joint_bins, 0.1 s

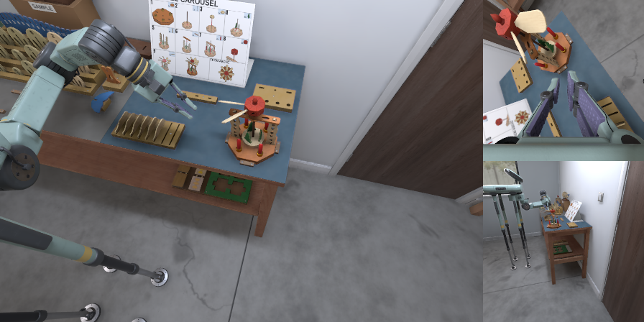R joints -17 90 56 125 90 86 19, 517 -368 1023, 13 -59 -80, -76 47 -46, 14. Torso joints 609. Base. Camera 89 -627 1541, 50 12 -86, 24 -97 0

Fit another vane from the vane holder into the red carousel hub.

128 122 126 121 117 135 147 30 127 128 128 128
